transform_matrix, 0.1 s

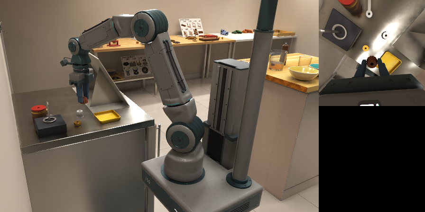R 279 -434 120, 1 -1 -100, -78 -62 0, 33. Base. Camera 613 666 552, -51 -77 -38, -84 54 3
matrix: 0.624 -0.781 0.007 0.279 -0.781 -0.624 -0.006 -0.434 0.010 -0.002 -1.000 0.120; gripper: 0.033
base: 0.000 0.000 0.000

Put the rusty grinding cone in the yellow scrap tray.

matrix: 0.624 -0.782 0.005 0.230 -0.782 -0.624 -0.006 -0.432 0.007 0.000 -1.000 0.096; gripper: 0.000
